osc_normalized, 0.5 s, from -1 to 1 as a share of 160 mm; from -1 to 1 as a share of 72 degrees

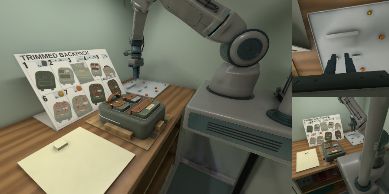R 587 -121 90, 0 0 -100, 2 -100 0, 21. Base. Camera 94 587 324, 46 -79 -40, -86 -51 3

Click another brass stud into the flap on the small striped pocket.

[0.513, -0.442, -0.138, 0.000, 0.000, 0.000, 0.62, 0.000, 0.000, 0.000]
